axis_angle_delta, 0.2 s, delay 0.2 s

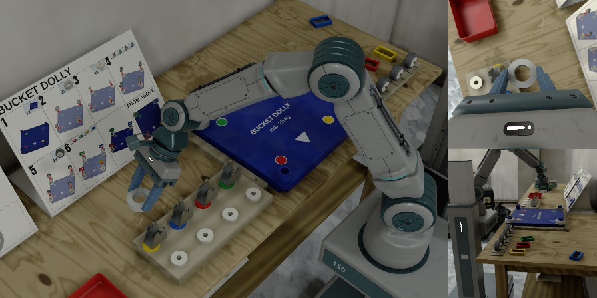R 432 -458 117, 52 -11 -85, -21 -98 0, 54. Base. Camera 955 283 1200, -51 -47 -72, -69 73 1

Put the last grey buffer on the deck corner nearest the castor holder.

position: -10.1 4.6 0.7; rotation: 0.05 0.00 1.00 11.2; gripper: 4.3
base: 0.0 0.0 0.0
